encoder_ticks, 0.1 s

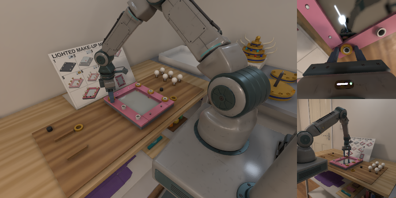R joints 19 52 29 96 -36 41 -32, 605 16 50, 0 0 -100, -87 50 0, 50. Torso joints 540. Base. Camera 19 410 534, 52 -62 -59, -77 -64 0
2261,2644,2380,3138,1643,2517,1687,50,540,0,0,2048

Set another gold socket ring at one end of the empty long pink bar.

2266,2629,2386,3143,1650,2526,1683,50,540,0,0,2048
